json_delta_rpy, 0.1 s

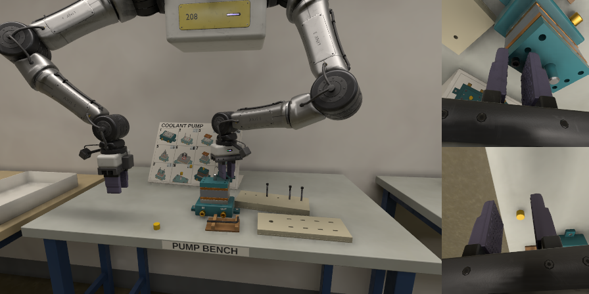R 219 -272 990, 0 0 -100, -100 -8 0, 34. L 71 34 990, 0 0 -100, 49 -87 0, 19. Base. Camera 817 111 1240, -97 -13 -21, -13 99 -1

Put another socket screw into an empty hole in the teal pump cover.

{"left": {"position": {"x": -4.0, "y": 7.1, "z": 3.7}, "rotation": {"roll": 0.0, "pitch": 0.0, "yaw": 3.5}}}
